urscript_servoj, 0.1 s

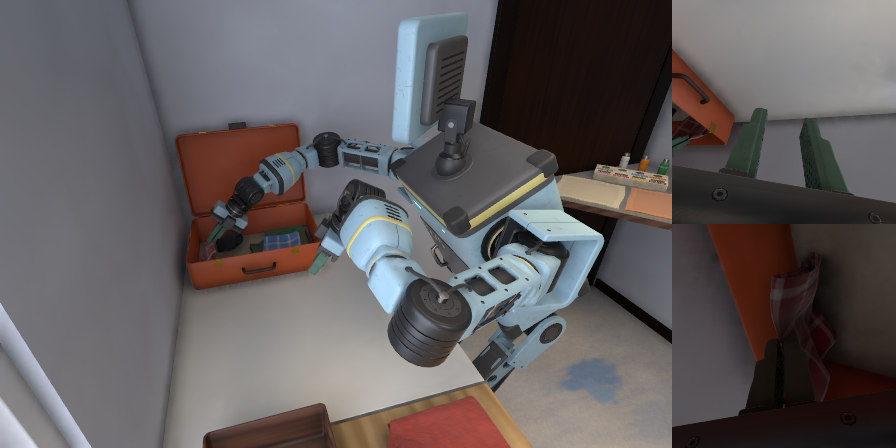R joints 126 48 -110 77 69 -40 -47, 737 -376 122, 69 -1 -72, -72 1 -69, 4. L joints 129 29 -80 123 76 -86 67, 467 34 249, 47 -24 -85, 47 88 0, 30. Torso joints 370. Base. Camera 584 747 773, -20 -84 -50, -97 25 -3
servoj([2.2058, 0.8461, -1.9118, 1.3384, 1.2009, -0.7052, -0.8181]) # right
rq_move(247) # right
servoj([2.2527, 0.5133, -1.3887, 2.1522, 1.3181, -1.4923, 1.1674]) # left
rq_move(186) # left
set_torso([0.370])
set_base([0.000, 0.000, 0.0000])

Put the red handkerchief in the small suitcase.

servoj([2.2098, 0.8688, -1.9127, 1.3800, 1.1983, -0.7292, -0.8095]) # right
rq_move(241) # right
servoj([2.2531, 0.5127, -1.3886, 2.1522, 1.3185, -1.4932, 1.1681]) # left
set_base([0.000, 0.000, -0.0001])
